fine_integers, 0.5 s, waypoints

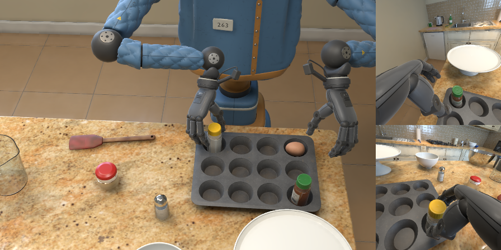R 474 -65 986, 30 35 -89, 75 -66 -1, 57, tips 17 9 124, 27 83 125, 6 82 125, -16 80 121. L 581 220 1105, 30 -36 -88, -79 -62 -2, 69, tips 17 -4 124, 27 -90 125, 6 -89 125, -16 -90 121. Camera 1362 -27 2033, -66 -8 -75, -9 100 -3
47417,-6532,98558,-26121,-11883,-6321,5689,1734,908,12397,2681,8268,12502,560,8227,12487,-1551,7973,12133,58060,22033,110503,25775,-12571,6572,6928,1712,-371,12357,2747,-8953,12469,560,-8945,12500,-1644,-8989,12124

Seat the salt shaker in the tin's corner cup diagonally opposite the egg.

47406,-6602,99644,-26116,-11886,-6326,6450,1735,540,12388,2702,8631,12490,560,8644,12480,-1591,8650,12124,58059,22055,110500,25785,-12578,6567,6921,1727,-456,12357,2720,-8915,12460,560,-8964,12502,-1637,-9010,12124
